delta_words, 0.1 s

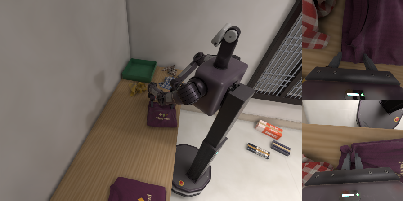R 230 1123 1038, -1 100 0, -7 0 -100, 12. L 35 1114 1084, -2 100 -9, -7 -9 -99, 66. Base. Camera 1145, 2 70 71, 100 -2 0

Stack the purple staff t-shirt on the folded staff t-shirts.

R right 2 down 4 near 1 tipaway 0 close 5 L down 5 tipaway 0 B500500500
